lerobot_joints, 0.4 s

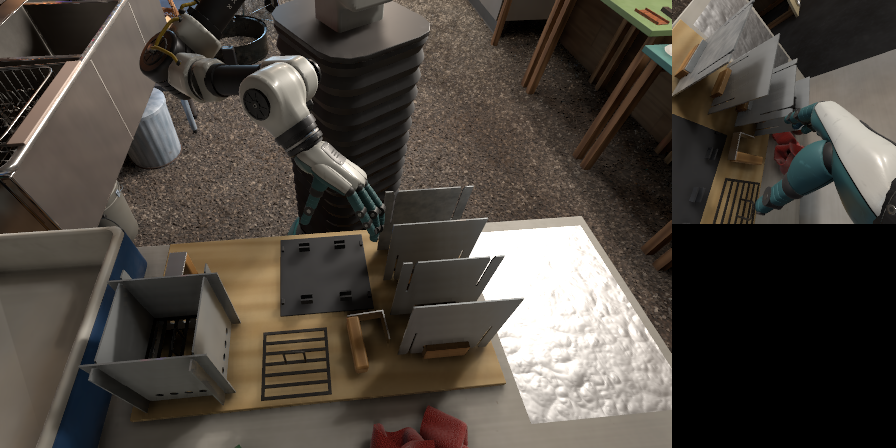R joints -2 57 122 52 -61 -23, 458 -372 236, 29 -26 -92, 72 69 4, 96, tips 15 -12 123, 21 106 124, 4 106 125, -13 107 122, -28 104 102. Torso joints 457. Base. Camera 769 -594 710, -52 35 -78, 57 82 0
{"j1.pos": -2.1, "j2.pos": 56.8, "j3.pos": 122.1, "j4.pos": 51.8, "j5.pos": -61.3, "j6.pos": -22.6, "grip.pos": 100, "thumb_x.pos": 15.0, "thumb_y.pos": -12.0, "thumb_z.pos": 123.1, "index_x.pos": 21.1, "index_y.pos": 105.6, "index_z.pos": 124.2, "middle_x.pos": 4.0, "middle_y.pos": 106.3, "middle_z.pos": 125.3, "ring_x.pos": -12.5, "ring_y.pos": 106.7, "ring_z.pos": 121.6, "little_x.pos": -28.1, "little_y.pos": 104.4, "little_z.pos": 102.2, "t1.pos": 456.6, "forward.pos": 0.0, "left.pos": 0.0, "turn_left.pos": 0.0}

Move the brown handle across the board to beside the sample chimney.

{"j1.pos": 2.4, "j2.pos": 55.1, "j3.pos": 114.6, "j4.pos": 58.0, "j5.pos": -55.6, "j6.pos": -46.9, "grip.pos": 100, "thumb_x.pos": 14.9, "thumb_y.pos": -12.0, "thumb_z.pos": 123.1, "index_x.pos": 21.1, "index_y.pos": 105.6, "index_z.pos": 124.3, "middle_x.pos": 3.9, "middle_y.pos": 106.3, "middle_z.pos": 125.3, "ring_x.pos": -12.6, "ring_y.pos": 106.7, "ring_z.pos": 121.6, "little_x.pos": -28.1, "little_y.pos": 104.3, "little_z.pos": 102.2, "t1.pos": 456.6, "forward.pos": 0.0, "left.pos": 0.1, "turn_left.pos": 0.0}
